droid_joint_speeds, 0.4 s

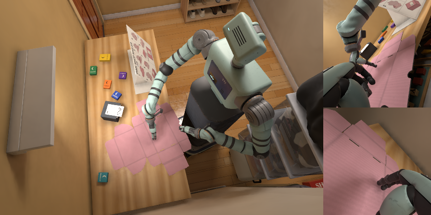R joints 40 18 -49 72 76 -62 -15, 464 -3 19, 0 0 -100, 33 94 0, 81, tips 13 -10 103, 18 89 104, 3 90 106. L joints -9 36 -38 127 31 -48 15, 283 92 54, 21 -20 -96, -68 67 -29, 28, tips 13 -11 90, 13 -67 91, 5 -36 63. Torso joints 390. Base. Camera 539 344 1300, -14 -35 -93, -90 43 -2

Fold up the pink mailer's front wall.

[0.00, 0.00, 0.00, 0.01, 0.00, 0.00, 0.00, 0.00, 0.000, 0.000, 0.000, 0.000, 0.000, 0.000, 0.000, 0.000, 0.000, -0.04, -0.09, -0.07, -0.16, -0.14, 0.16, -0.08, 0.65, 0.000, 0.000, 0.000, 0.000, 0.000, 0.000, 0.000, 0.000, 0.000, 0.000, 0.000, 0.000, 0.000]
